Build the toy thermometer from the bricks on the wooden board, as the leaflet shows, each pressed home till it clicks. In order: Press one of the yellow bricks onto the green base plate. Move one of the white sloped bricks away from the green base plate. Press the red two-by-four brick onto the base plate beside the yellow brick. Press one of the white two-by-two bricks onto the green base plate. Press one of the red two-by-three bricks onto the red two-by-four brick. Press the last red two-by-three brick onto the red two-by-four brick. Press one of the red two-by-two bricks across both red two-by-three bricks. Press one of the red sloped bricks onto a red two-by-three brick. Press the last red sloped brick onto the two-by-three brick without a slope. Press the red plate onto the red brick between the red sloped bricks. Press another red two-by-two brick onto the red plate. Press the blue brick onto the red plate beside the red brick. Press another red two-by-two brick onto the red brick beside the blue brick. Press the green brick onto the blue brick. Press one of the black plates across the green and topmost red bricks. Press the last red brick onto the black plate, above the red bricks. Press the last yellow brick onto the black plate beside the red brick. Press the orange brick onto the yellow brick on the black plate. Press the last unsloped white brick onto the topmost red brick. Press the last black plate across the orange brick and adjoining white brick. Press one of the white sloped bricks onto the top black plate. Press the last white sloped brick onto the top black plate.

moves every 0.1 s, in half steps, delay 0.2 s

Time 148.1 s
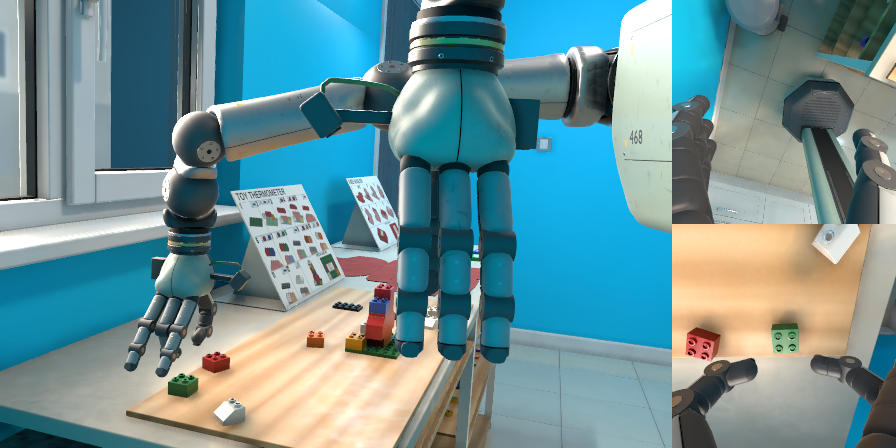C507 R450577462501600500472501404044t500468629i523602629m500530631r477602630e520479477 L519523348500600500504500600126t500576645i523426647m500426647r477426647e560437290

hold
hold
R509522503
R511542506500498500500t500503500m500498500
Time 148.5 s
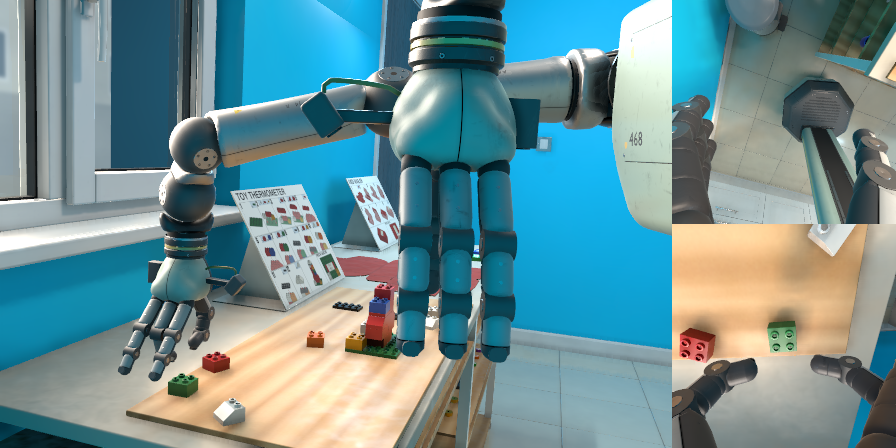C507 R449578462500600500470500405044t500468629i523602629m500530631r477602630e521482473 L519523349500600500504500600126t500576645i523426647m500426647r477426647e560438290

R509544505t500507500m500495500
R505532504t500506500m500495500
R506522502t500505500m500495500
R506514502t500503500m500495500
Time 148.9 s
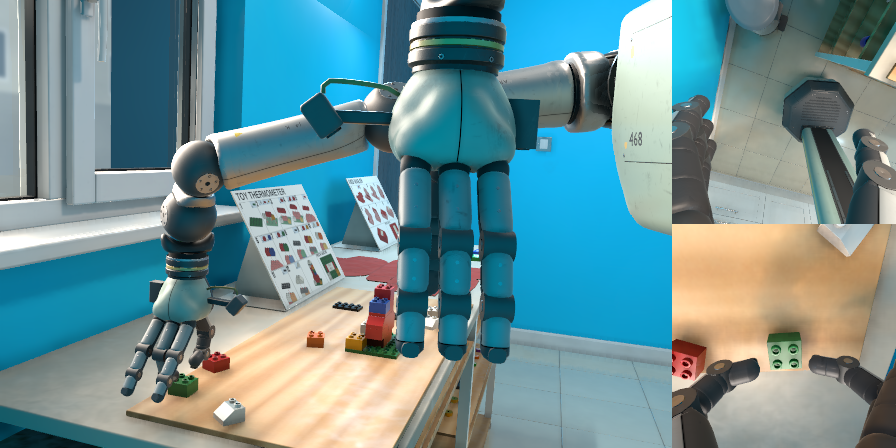C507 R450586463500600500471500404038t500471629i523602629m500527631r477602630e521487471 L518523348500600500504500600126t500576645i523426647m500426647r477426647e560438290

Rm500495500
Rt500502500m500495500
Rt500503500m500495500
Rt500499499m500499499
